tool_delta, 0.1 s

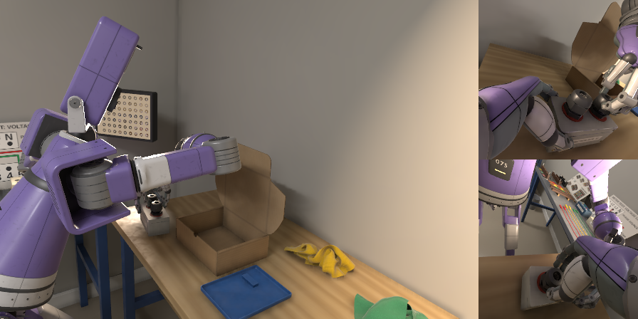R -260 518 1134, 0 100 0, -100 0 9, 40, tips 15 19 125, 24 74 125, 6 74 125, -10 41 64. L -301 581 1212, 37 54 -75, -90 0 -44, 70, tips 15 -4 125, 24 -90 126, 6 -89 125, -10 -43 55. Base. Camera 626, 2 29 96, 100 -6 0

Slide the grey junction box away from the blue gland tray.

R500500500500500442499t500500500i500500500m500500500r500499501 L500500500500500500485t502468496i499515500m499516497r500500500 B500500500
